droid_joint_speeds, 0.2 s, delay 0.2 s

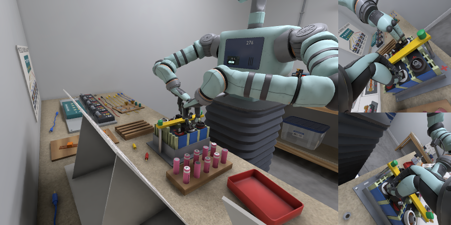R joints 51 44 -56 108 111 -79 -19, 364 -53 123, 0 -1 -100, -25 97 -1, 1, tips 13 30 104, 14 50 105, 6 37 56. L joints 53 45 -58 107 92 -67 7, 418 54 123, 0 2 -100, -25 97 1, 1, tips 13 -30 104, 13 -50 105, 6 -36 56. Torso joints 352. Base. Camera 822 482 378, -54 -77 -34, -82 57 2

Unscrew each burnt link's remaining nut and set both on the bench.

[0.38, -0.35, -0.27, -0.54, 0.79, -1.04, -0.89, 1.00, -0.005, -0.031, 0.012, -0.005, 0.035, 0.015, 0.000, 0.000, 0.000, -0.13, -0.31, 0.02, 0.28, -0.66, -1.25, 2.23, 1.00, -0.003, 0.031, 0.013, -0.003, -0.031, 0.013, 0.000, 0.000, 0.000, -0.001, 0.000, 0.000, 0.00]
